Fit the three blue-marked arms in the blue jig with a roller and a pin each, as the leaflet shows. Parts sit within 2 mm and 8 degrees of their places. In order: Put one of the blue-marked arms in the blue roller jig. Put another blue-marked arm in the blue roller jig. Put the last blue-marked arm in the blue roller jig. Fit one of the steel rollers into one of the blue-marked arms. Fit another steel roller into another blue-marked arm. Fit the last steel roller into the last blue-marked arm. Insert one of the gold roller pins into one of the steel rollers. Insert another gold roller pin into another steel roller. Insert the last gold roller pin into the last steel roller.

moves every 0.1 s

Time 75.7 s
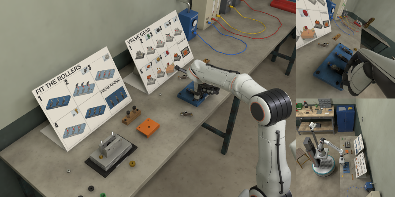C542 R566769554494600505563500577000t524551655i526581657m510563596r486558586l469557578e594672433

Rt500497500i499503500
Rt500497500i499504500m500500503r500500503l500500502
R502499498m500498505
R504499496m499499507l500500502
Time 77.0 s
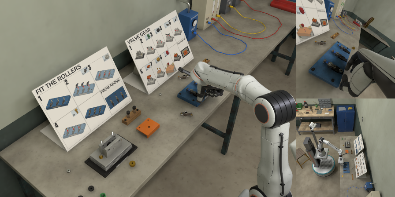C542 R570768551494600505563500577006t524547655i525587657m509562605r486557594l469556584e596670429

R499499501t500505500i501495500
R497499502
R495499503t500504500i501495500
R494499504i500495500
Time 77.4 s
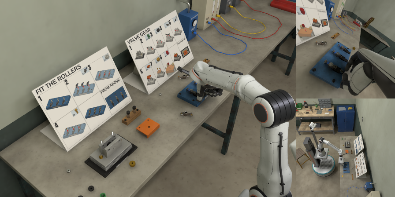C542 R569768552494600505563500577000t524552655i526582657m509562605r486557594l470555585e596671430

R493499506t500503500i500495500
R492499506t500503500i500495500
R492500506t500504500i501495500
R493500505t500504500
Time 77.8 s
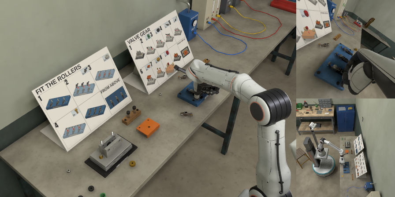C542 R565768555494600505563500577000t524555655i526577657m509562605r486557594l470555585e594672434

R494501505t500504500
R494500505t500502498i500497498r500500499l500500499
R495500503t501505497i501494497m500500496r500500496l500501497
R497500501t501507496i501491496l501501496
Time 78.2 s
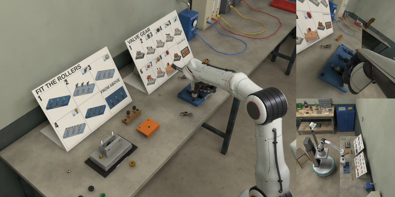C542 R563769557494600505563500577000t524557654i527575657m509562604r486557593l470555584e592673436

R499500500m500500495r500500496l501501496
Rm500500495r500500496l501501496
Rr500500496
Rm500500496r499500496l500501497
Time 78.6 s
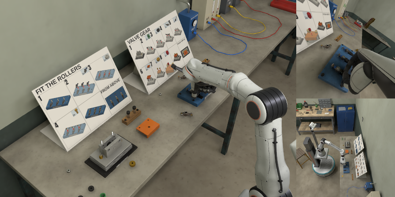C542 R563769557494600505563500577000t524557654i527573657m509562598r486557587l470557578e592673436

R500499500i501493496m500500497
R503496497t501502498i501499498m500499500r499500500l501500500
R506491494t500493499i499509499m500500503r500501505l501498504
R504479493500498500500t500486502i498516500m500501506r500500506l501498506
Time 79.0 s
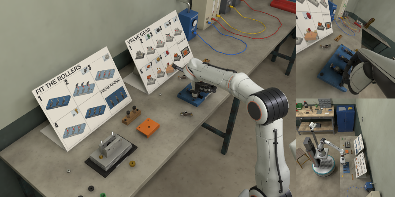C542 R564767556494600505563500577000t525556653i527575656m509561597r486557587l470557578e593672434

R497468493500497500500t500486503i498515501m500501506r500499504l500499506
R487460487500496500500t500491501m499501505r500500503l500500503
R478458481500495500500t500497499r500500503l500500502
R472463475500494500500m500500502
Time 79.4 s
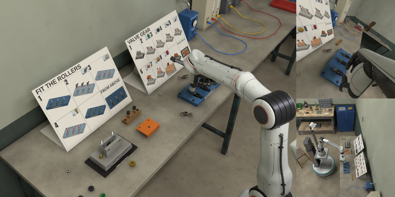C542 R558751551493600506559499581012t524543655i525590657m509563603r486557592l470556584e595670427

R468467472499494500500m500499502
R465472469499495500500
R464477468499495500500
R462481468499494501500
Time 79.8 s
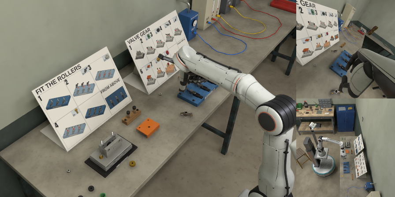C542 R543739538493600505552499585012t524543654i525591657m509562605r486557594l470555585e596668420

R460483467499494501500
R460486466499494500500
R460488466499494500500
R460490466499495501500
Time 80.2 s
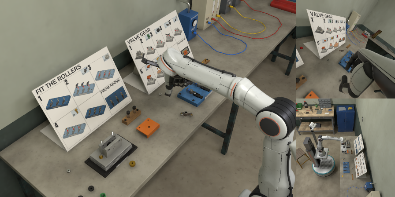C542 R525732523493600505544499590012t524543654i525591657m509562605r486557594l470555585e595668417

R459492466499495501500
R459493465499494501500
R459494466499494501500
R459497466499494500500
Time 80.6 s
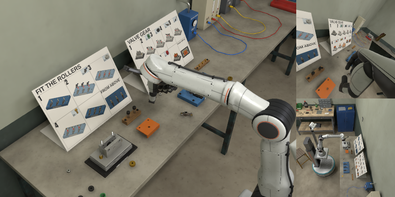C542 R507729508492600504537499593012t524543654i525591657m509562605r486557594l470555585e591668415

R458498466499494500500
R458499465499494501500
R459499466499494501500
R460501467499495501500
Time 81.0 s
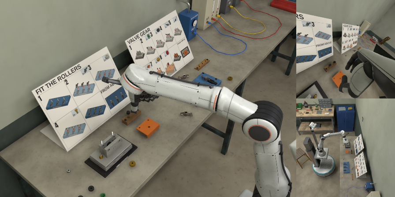C542 R488728493492600504529499596012t524543654i525591657m509562605r486557594l470555585e583670415

R459503466499495501500
R459504466499494501500
R460504467499494501500
R460506468499495501500
